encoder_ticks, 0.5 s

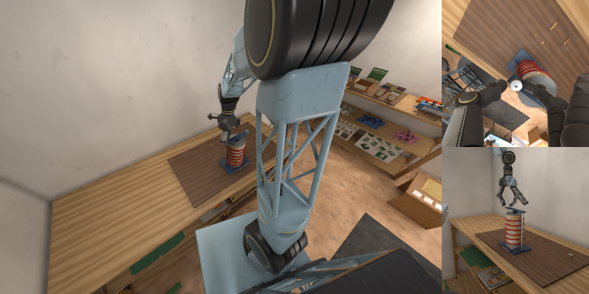R joints -15 12 -20 121 5 48 27, 568 -23 298, -1 0 -100, 82 -57 0, 32, tips 0 -29 176, 30 122 160, 0 27 178, -30 122 159. Torso joints 515. Head -17 48. Camera 16 180 885, 64 -20 -74, -29 -96 0
1874,2185,1822,3428,2110,2592,2354,32,0,-29,176,30,122,160,0,27,178,-30,122,159,515,1854,2594

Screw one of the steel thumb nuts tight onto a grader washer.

1951,2181,1907,3429,2083,2588,1821,32,0,-29,176,30,125,156,0,26,178,-30,125,156,515,1854,2594
